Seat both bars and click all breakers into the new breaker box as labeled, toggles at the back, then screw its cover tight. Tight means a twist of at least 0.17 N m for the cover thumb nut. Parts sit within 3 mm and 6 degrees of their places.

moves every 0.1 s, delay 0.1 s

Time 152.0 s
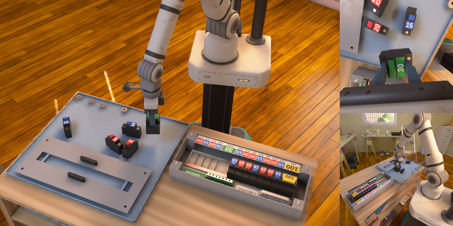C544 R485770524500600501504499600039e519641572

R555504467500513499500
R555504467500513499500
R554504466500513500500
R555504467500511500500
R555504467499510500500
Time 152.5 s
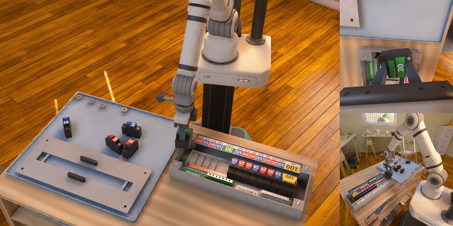C544 R513773508500600501527500596039e533643563

R554504467499508499500
R551506469500506499500
R542511474500504500500
R532515481
R518515489
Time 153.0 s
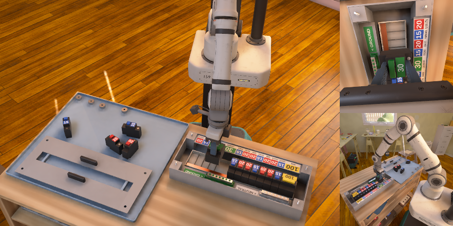C544 R540776492500600501540499592039e546648553

R507512495
R501507498
hold
R500499500
hold
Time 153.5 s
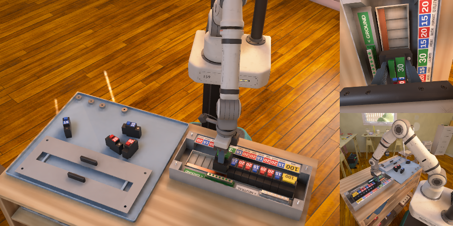C544 R545782489500600500540500592039e549653549

hold
R502501500500500499500
R503503500
R502506500
R500508500499500500500
R500509500
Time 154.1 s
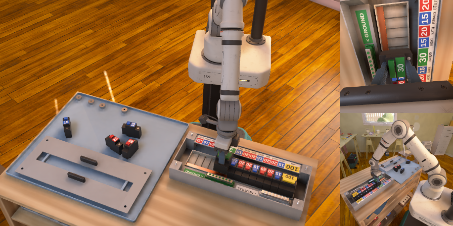C544 R546783489501600500540499592039e549653548

R500509500
R500509501
R500509500
R500510500
R500511500
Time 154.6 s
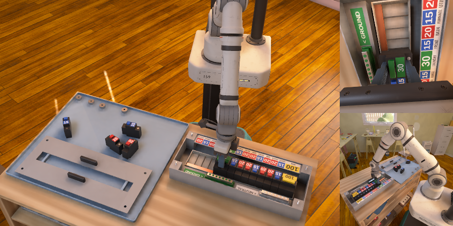C544 R545788489501600500540500592039e549656545

R500515500
R500519500
hold
hold
R501509500
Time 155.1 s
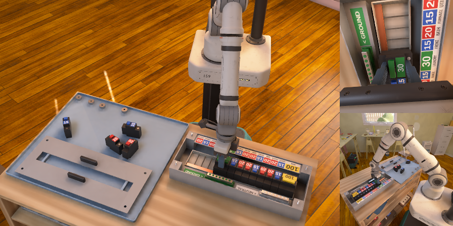C544 R545788489501600500540500592039e549657545

R500502500500500500513
R500500500
hold
hold
hold
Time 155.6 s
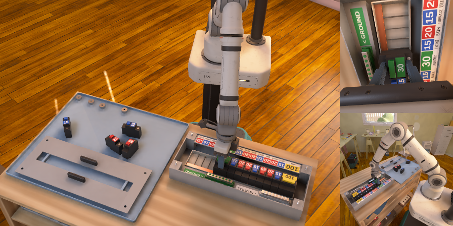C544 R545788489501600500540500592049e549656545

hold
R500498501
R499492501
R494484502
R481478507500499500500
R467477513500497500500
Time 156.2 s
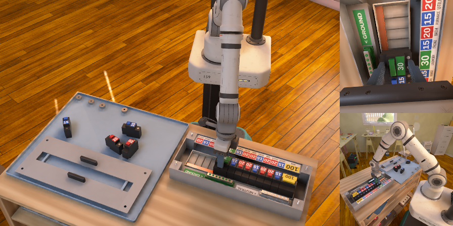C544 R544785489500600499540500592052e548654547

R453483518500495500500
R445490520500494500500
R441497522501493500500
R441499522500492500500
R441501522500492500500
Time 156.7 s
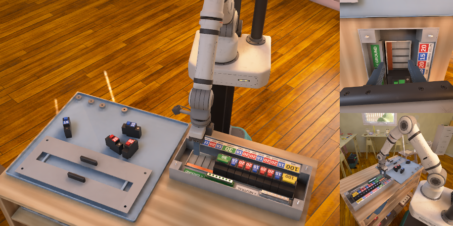C544 R521778498501600499532500595052e536648555

R441501522500492501500
R441501522501492501500
R441500522501492501500
R441500522500492500500
R441501522500491500500
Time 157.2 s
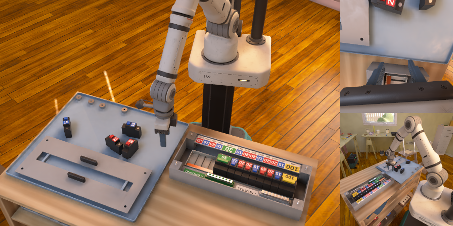C544 R490778509501600500518500598052e519649561

R440501522500492501500
R441501522500492501500
R441500522500492501500
R441500522500492501500
R441501522500492501500
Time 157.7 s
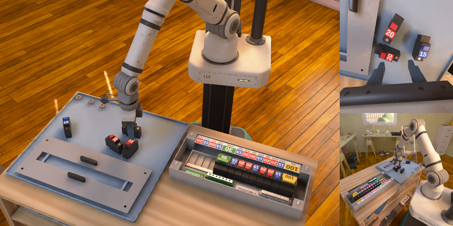C544 R459778520501600499503501600052e503654567

R441501522500492500500
R441501522500492500500
R441501522501492501500
R442501522501492501500
R442501521500493501500
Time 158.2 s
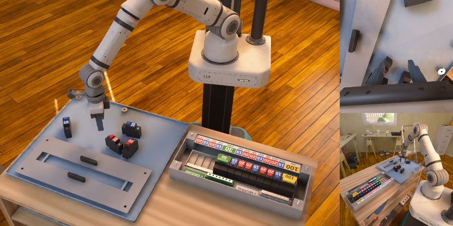C544 R428779531501600500488500599052e487663573

R442501521500495501500
R445501521500496501500
R453502518500497500500
R463504514
R477507508
